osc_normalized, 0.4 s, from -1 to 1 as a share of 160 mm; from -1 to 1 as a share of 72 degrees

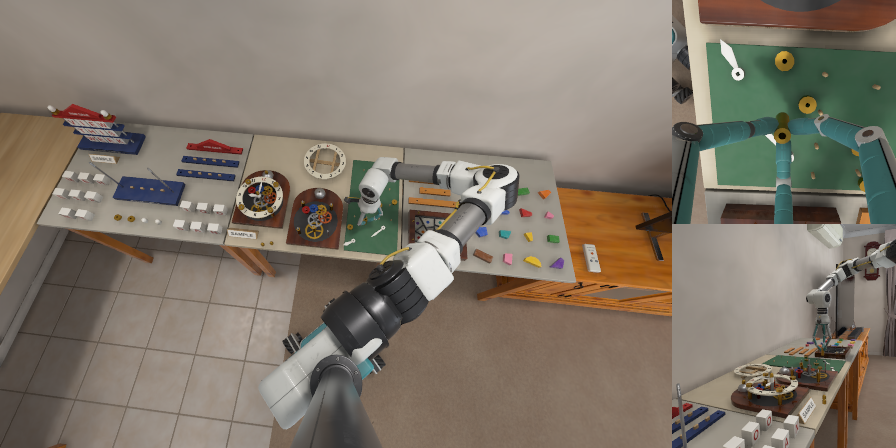R 323 -446 113, 0 -1 -100, 30 -95 0, 10, tips 0 -13 199, 8 6 199, -10 5 199. Base. Head -39 67. Camera 19 -49 1228, 30 -24 -92, -62 -78 0

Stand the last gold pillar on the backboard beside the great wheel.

[0.240, 0.512, 0.106, 0.000, 0.000, 0.000, 1.00, 0.000, 0.000, 0.000, 0.007, -0.005, 0.004, 0.000, 0.000, 0.000, 0.000, 0.000, 0.000, 0.000, 0.000]
